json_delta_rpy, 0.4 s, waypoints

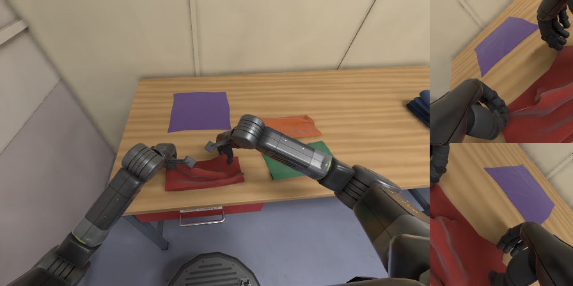R 470 -88 835, -11 -4 -99, 94 32 -12, 39, tips 15 19 125, 21 74 126, 4 74 126, -13 74 122, -28 76 109. L 441 103 844, 3 -1 -100, -99 11 -3, 0, tips 15 -44 122, 20 -57 126, 4 -55 124, -13 -50 122, -27 -52 109. Base. Head -6 49. Camera 86 -8 1388, 63 -7 -77, -10 -99 0

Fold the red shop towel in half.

{"right": {"position": {"x": 1.3, "y": -1.3, "z": -11.6}, "thumb": {"thumb_x": -0.1, "thumb_y": 0.3, "thumb_z": 0.0}, "index": {"index_x": 0.0, "index_y": -0.1, "index_z": 0.0}, "middle": {"middle_x": 0.0, "middle_y": -0.1, "middle_z": 0.0}, "ring": {"ring_x": 0.0, "ring_y": 0.5, "ring_z": 0.0}, "little": {"little_x": 0.1, "little_y": -0.2, "little_z": 0.0}}, "left": {"position": {"x": 0.0, "y": 0.1, "z": -0.1}, "thumb": {"thumb_x": 1.4, "thumb_y": -12.1, "thumb_z": -5.1}, "index": {"index_x": -0.2, "index_y": 11.6, "index_z": -4.3}, "middle": {"middle_x": 0.3, "middle_y": 2.9, "middle_z": -1.3}, "ring": {"ring_x": 0.0, "ring_y": 0.1, "ring_z": 0.0}, "little": {"little_x": 0.1, "little_y": 0.0, "little_z": 0.0}}, "base": {"forward": 0.0, "left": 0.1, "turn_left": 0.0}}
